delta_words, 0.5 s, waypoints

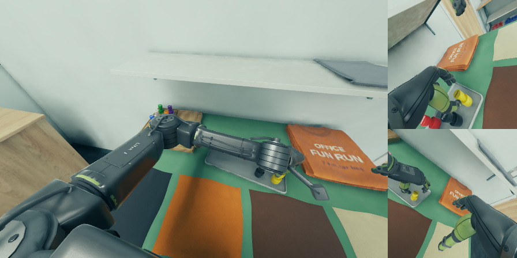R 439 288 112, 0 100 0, 31 0 95, 96, tips 15 -12 123, 21 106 124, 4 106 125, -13 107 122, -28 104 102. L 324 420 247, 21 97 12, -84 24 -48, 46, tips 15 -16 124, 24 -77 126, 7 -77 125, -10 -40 66, -21 -39 59. Base. Head 18 42. Camera 511, 0 67 74, 100 0 0

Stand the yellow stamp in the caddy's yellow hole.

R left 1 L down 24 tipaway 0 open 1t500501500i500500500m500500500r500500500l500500500 B500500500
